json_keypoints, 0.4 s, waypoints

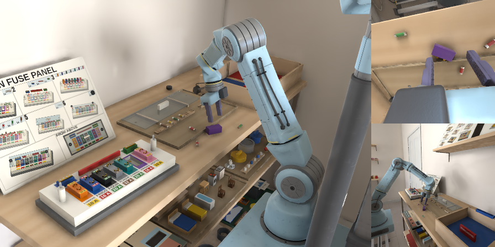R 446 -201 74, -29 -2 -96, -8 100 1, 60. Base. Camera -158 892 677, 50 -73 -47, -81 -59 5
{"arm": {"points": [480.2, -199.4, 189.1, 448.9, -241.1, 74.0, 442.9, -161.6, 74.4]}, "base": [0.0, 0.0, 0.000]}

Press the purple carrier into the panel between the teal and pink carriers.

{"arm": {"points": [493.8, -225.1, 178.1, 426.8, -243.0, 72.5, 452.7, -168.6, 72.9]}, "base": [0.0, 0.5, 0.000]}
